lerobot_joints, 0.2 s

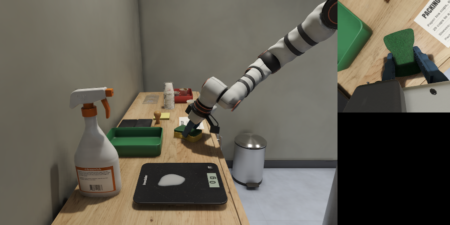R joints -20 52 93 19 -71 93, 316 -537 27, 9 -50 -86, -99 -17 0, 45. Torso joints 819. Camera 878 -14 372, -64 -70 -32, -73 68 -3
{"j1.pos": -19.6, "j2.pos": 51.7, "j3.pos": 93.3, "j4.pos": 18.5, "j5.pos": -71.4, "j6.pos": 93.1, "grip.pos": 46, "t1.pos": 818.6}

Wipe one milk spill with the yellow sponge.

{"j1.pos": -28.9, "j2.pos": 58.1, "j3.pos": 98.4, "j4.pos": 21.8, "j5.pos": -68.3, "j6.pos": 100.9, "grip.pos": 45, "t1.pos": 818.5}
